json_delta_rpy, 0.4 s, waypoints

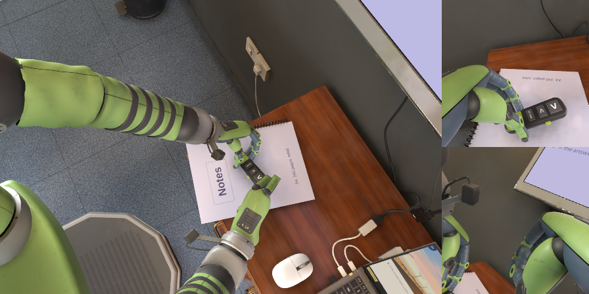R 648 -48 175, 62 35 -71, 62 34 71, 0, tips 22 48 91, 15 41 143, 6 33 81. L 650 53 53, 1 -38 -93, -98 -18 6, 28, tips 15 -21 147, 23 -64 144, 6 -65 144. Camera 485 -152 944, 14 28 -95, 88 -47 -1

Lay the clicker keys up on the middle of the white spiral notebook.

{"right": {"position": {"x": -14.3, "y": -52.4, "z": 37.0}, "rotation": {"roll": 0.0, "pitch": 0.1, "yaw": 0.0}, "thumb": {"thumb_x": -0.1, "thumb_y": -0.2, "thumb_z": -0.3}, "index": {"index_x": -0.6, "index_y": 0.9, "index_z": 0.8}, "middle": {"middle_x": -0.1, "middle_y": -0.1, "middle_z": -0.2}}, "left": {"position": {"x": 0.1, "y": -0.1, "z": -20.3}, "rotation": {"roll": 9.4, "pitch": 1.9, "yaw": 0.1}, "grip": 0.11, "thumb": {"thumb_x": 3.7, "thumb_y": -32.2, "thumb_z": -2.5}, "index": {"index_x": -2.6, "index_y": 20.7, "index_z": -7.8}, "middle": {"middle_x": 0.1, "middle_y": 10.4, "middle_z": -3.4}}}
